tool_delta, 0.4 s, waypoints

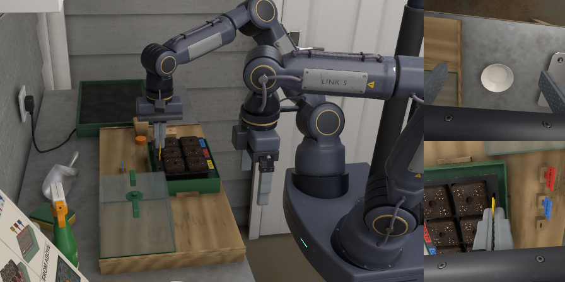R -110 649 1179, -1 100 0, -98 -1 -19, 1. L 100 534 833, 0 100 0, 20 0 -98, 110. Camera 822, 2 48 88, 100 -4 0

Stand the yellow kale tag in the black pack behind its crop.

R500500507500500500499 L500500500500500500500
